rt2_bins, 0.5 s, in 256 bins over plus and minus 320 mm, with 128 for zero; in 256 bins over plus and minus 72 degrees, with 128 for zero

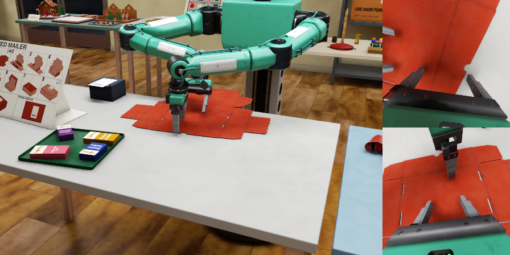R 551 -120 28, 61 9 -79, 14 -99 0, 70. L 689 -118 23, -5 -1 -100, 96 27 -5, 110. Base. Camera 1884 459 567, -84 -37 -39, -41 91 0

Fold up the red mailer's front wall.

0 132 129 119 128 127 128 92 128 128 124 128 128 128 0 128 128 128
